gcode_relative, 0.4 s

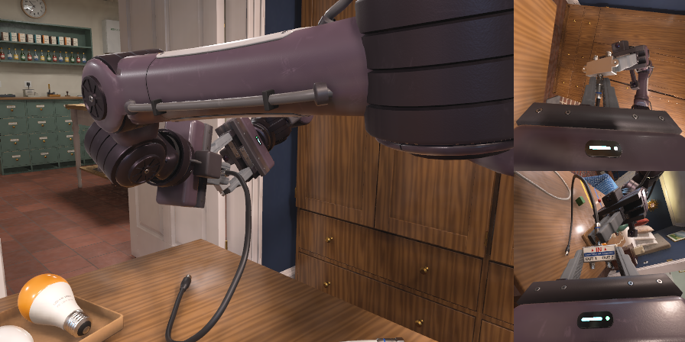R 534 -16 160, 33 90 -29, 50 9 86, 54. L 524 20 165, -31 -90 -30, -5 -30 95, 11. Base. Camera 402 631 294, 11 -97 -20, -99 -11 1

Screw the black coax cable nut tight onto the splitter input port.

T1 G91 G1 X0.0 Y0.0 Z0.0 A0.0 B0.0 C0.0 S40.1
T2 G91 G1 X0.3 Y-0.6 Z1.5 A18.3 B-21.5 C-10.3 S7.7
